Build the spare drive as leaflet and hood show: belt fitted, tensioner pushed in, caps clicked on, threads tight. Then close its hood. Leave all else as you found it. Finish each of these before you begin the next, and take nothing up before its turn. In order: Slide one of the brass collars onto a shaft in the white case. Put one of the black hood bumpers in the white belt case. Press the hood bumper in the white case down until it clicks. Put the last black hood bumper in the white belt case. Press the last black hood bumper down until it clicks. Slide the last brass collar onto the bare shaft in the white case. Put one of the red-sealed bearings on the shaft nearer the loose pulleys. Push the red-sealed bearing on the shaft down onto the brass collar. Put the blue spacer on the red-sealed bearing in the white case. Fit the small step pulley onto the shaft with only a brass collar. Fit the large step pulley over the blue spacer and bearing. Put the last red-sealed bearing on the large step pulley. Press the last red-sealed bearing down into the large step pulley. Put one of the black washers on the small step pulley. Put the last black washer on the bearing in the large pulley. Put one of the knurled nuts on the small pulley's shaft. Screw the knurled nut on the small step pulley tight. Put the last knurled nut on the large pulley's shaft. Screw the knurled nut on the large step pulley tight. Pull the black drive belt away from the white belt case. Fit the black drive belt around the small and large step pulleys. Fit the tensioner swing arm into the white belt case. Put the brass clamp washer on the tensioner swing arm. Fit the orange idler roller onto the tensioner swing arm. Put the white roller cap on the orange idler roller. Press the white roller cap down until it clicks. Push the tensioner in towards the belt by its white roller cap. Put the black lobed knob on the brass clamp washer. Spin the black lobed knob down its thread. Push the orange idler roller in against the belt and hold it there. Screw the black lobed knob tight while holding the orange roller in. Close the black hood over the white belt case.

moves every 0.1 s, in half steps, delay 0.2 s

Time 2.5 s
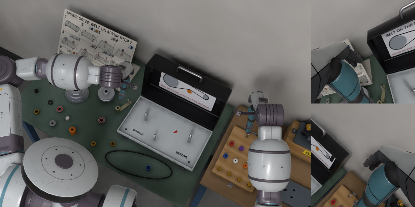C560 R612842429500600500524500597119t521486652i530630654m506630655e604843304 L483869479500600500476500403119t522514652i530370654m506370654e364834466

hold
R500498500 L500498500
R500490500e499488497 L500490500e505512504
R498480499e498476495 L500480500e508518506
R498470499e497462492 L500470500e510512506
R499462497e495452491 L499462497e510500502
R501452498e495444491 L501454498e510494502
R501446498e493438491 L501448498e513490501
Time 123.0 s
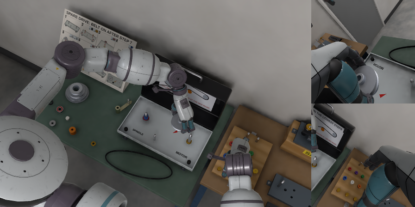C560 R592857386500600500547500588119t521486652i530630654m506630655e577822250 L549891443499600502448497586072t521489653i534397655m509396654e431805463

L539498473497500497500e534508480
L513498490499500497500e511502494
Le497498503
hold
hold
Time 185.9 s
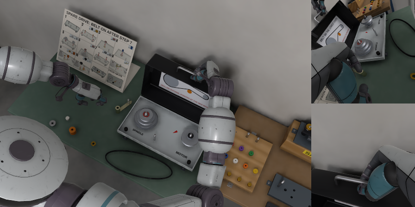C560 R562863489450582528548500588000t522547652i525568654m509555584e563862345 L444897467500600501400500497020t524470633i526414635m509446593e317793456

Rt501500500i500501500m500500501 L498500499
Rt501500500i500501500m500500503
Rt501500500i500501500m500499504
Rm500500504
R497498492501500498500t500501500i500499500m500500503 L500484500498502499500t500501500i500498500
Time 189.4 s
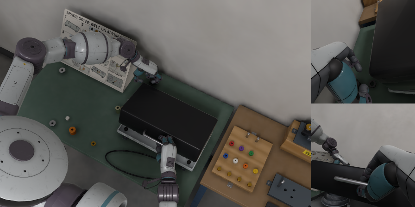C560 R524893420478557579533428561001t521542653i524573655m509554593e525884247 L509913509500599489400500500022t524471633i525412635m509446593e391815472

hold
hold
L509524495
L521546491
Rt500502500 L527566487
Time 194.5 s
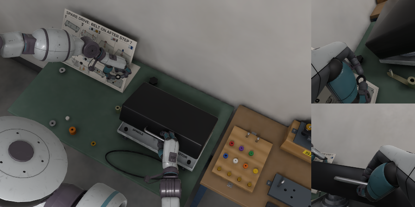C560 R526887423476560576535433565001t522543653i524573655m509554593e530884252 L470903510506599490402504481011t525464633i526423635m509444579e350800470

R540424575476500512500 L387486486499488502500e401476457
R542432580476500512500 L388486482499488502500e405478452
R546440586476502512500 L388488482497488501500e407482448
R548446589476502512500 L389488480497488501500
R549458592477500514500 L388490482499486502500
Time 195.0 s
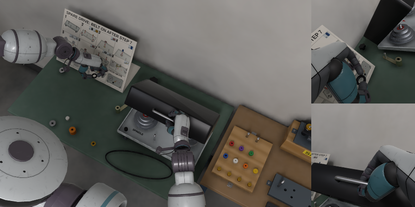C560 R533871437469570564541449576000t521544653i524573655m509554593e549881276 L444899507506599491404503472011t525464633i526423635m509444579e324793460

R550464594478500512500 L390484483499486502500
R551474597476500512500t501501500 L388486482499486502500
R551484597476502512500t500499501 L388488482498486504500
R551494597478502512500t500498501 L388492484498484504500
R551504592478502511500i500499500 L390496483498486504500
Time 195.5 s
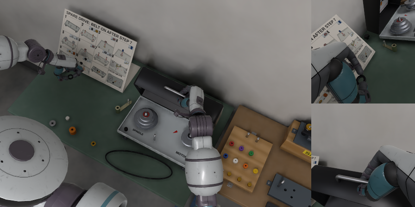C560 R545860459460578548545471584000t522545652i524573655m509554593e563872309 L416895502507599491408503460011t525464633i526423635m509444579e300792443

R544510581481500509500 L407510485499486502500
R537512567484500506500 L429520488499490502500
R528514553488502504500i500497499 L462518493499494502500
R521514539490502502500t500498500i500498499
R511508520t500495500i500502499
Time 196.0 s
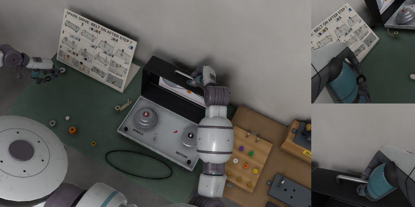C560 R557860481451581533547493588000t522544653i524575656m509554593e565863337 L390895499506599492414501449011t525464633i526423635m509444579e284795425

Rt500492500i499507499
Rt500490500i499510499
Rt500490500i499511500 L498498499
Ri499506500
hold
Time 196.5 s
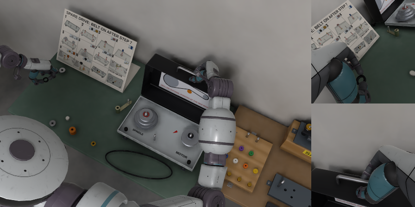C560 R561862488450582528547499588008t521538653i523578654m509555593e564861343 L387897498505599491415500448011t525464633i526423635m509444579e283795424

Rt500499500
hold
hold
hold
hold
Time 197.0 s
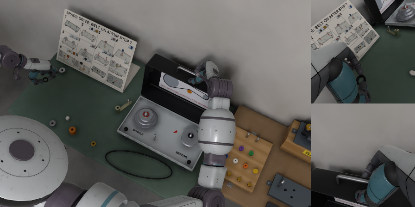C560 R561862488450582528548498588020t521530653i522586654m509555593e564861343 L387897498505599491415500448011t525464633i526423635m509444579e283795424

R500502500
R500504500
hold
hold
hold
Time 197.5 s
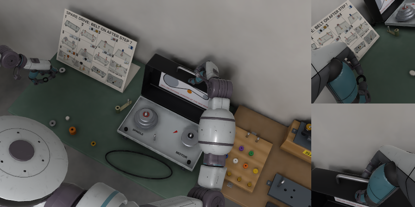C560 R561862488450582529548498588020t521530653i522586654m509555593e564861343 L387897498505599491415500448011t525464633i526423635m509444579e283795424

R519468491 L532488491497506501500
R539438475501496498500 L568476483495512502500
R554422449502490496500 L601478475492518503500
R551440424500484494500 L613492469492520503500
R541458402499480493500 L620506465492520503500e572490582
R528468390499478491500 L619506469494520504500e579490580
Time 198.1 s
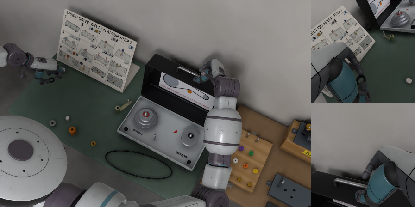C560 R565854485451582528546497589020t521530653i522586654m509555593e568857340 L395893496504599489412499452011t525464633i526423635m509444579e288794430

R517480381500480489500 L618508471497520503500e588490580
R510484381500480489500 L617512468497520503500e592494577
R505488379496480488500 L617516468497520501500e598498573
R502488380495482487500 L616518470497520501500e600504567
R503478382496482483500 L620510476498522499500e603504560
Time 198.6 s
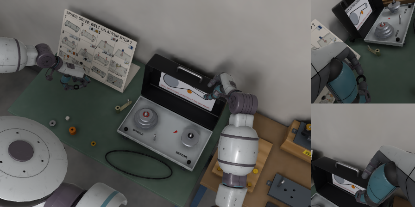C560 R573844455455587520529493595020t521530653i522586654m509554593e577852318 L427895487497599483405493471011t525464633i526423635m509444579e309792450

R504488380494482482500 L617518473500522500500e606510557
R510494381493484480500 L617516475501520498500e605514550
R520502383494484478500 L618512475502520496500e603516543
R530512387492486477500 L615508474502522494500e602516536
R536522392493486475500e498446391 L612508471504522495500
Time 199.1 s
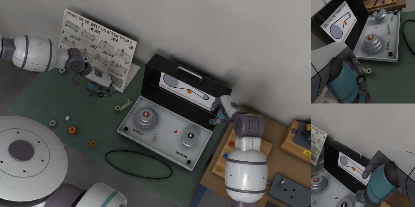C560 R575842425467594511514493599020t521530653i522586654m509554593e582843291 L457900479493598483401491489011t525464633i526423635m509444579e336794466

R539528399494488474500e482484413 L607506466504520495500
R539534406494488474500e465536438 L606506464504520495500
R536542418493490475500e461552453 L606506464505520493500
R532548433492490477500e466536456 L609508463504520491500
R522534457494494482500 L601512464504520491500
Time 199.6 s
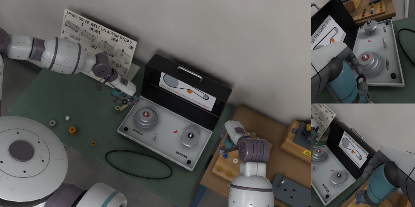C560 R584847398489599504502496600020t521530653i522586654m509554593e578838267 L485901472494599486400495507011t525464633i526423635m509444579e362798473

R510516482 L586516471503518493500
L552518478502512496500
hold
L502500501501500498500
L497498501
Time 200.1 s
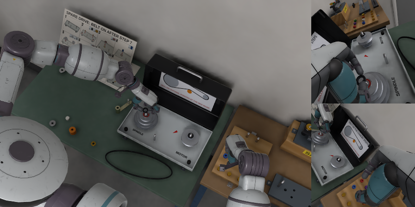C560 R589854388500600500497500600020t521530653i522586654m509555593e573843260 L508905463497599489403499523011t525464633i526423635m509444579e382806474

Lt499495498i501506497
hold
hold
L501500503
R500500500
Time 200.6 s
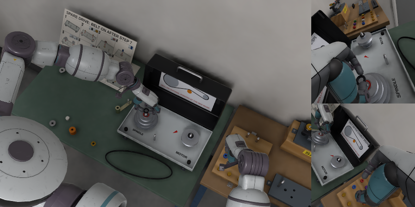C560 R589854389500600500497500600020t521530653i522586654m509555593e574842260 L508905463497599490403500523011t524464633i526422635m509444579e382806474

hold
hold
L501510498
L500522496
L500534496e507514499
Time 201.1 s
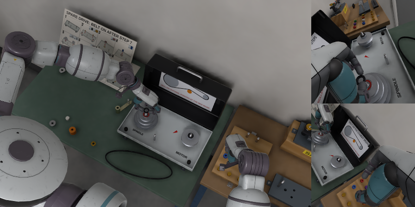C560 R589854389500600500497500600020t521530653i522586654m509555593e574842260 L508905464497599490403500523011t524464633i526422635m509444579e382806474

L498534499e507514499
R500500500 L500530500
L500524500t500497499i501505498
Lt500499499i500502499
L500504500t500501500i500499500
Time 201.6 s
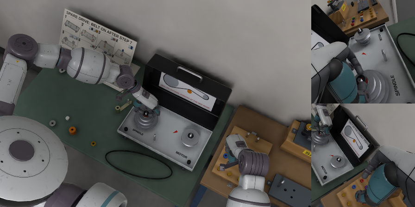C560 R589854389500600500497500600020t521530653i522586654m509555593e574842260 L508912463497599490403500523011t524464633i526422635m509444579e383810473

hold
Lt500502500i500498500
Li500498500m500500501
Lt500504500i499494500m500501506
Lt500505500i499493500m500502509
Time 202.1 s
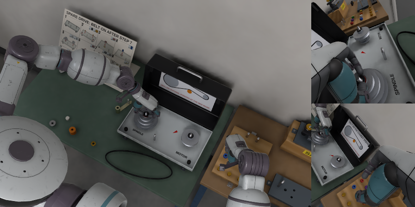C560 R589854388500600500497500600020t521530653i522586654m509555593e573843260 L508913463497599490403500523012t524465633i526422635m509444579e383811473

Lt500503500m500502509
Lm500500507
Lm500499505
hold
Lt501500500
